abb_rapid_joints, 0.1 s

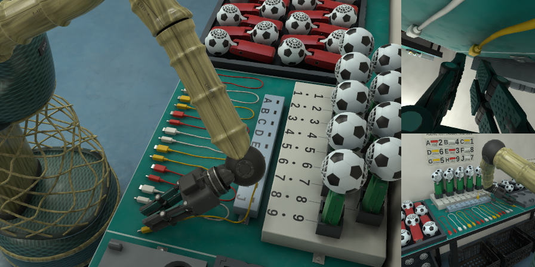R joints 118 -6 -35 87 -12 -87 -45, 608 -533 46, -85 -33 -40, 37 -93 0, 19. Torso joints 518. Camera 798 -1071 889, -9 68 -73, 100 8 -5
MoveAbsJ [118.1,-6.2,-35.4,87.2,-12.4,-87.1,-44.9], vmax, fine, tool0;
g_MoveTo 18.9;
Set_torso [517.8];

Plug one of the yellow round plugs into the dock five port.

MoveAbsJ [116.6,-5.0,-35.2,85.7,-10.9,-88.4,-43.7], vmax, fine, tool0;
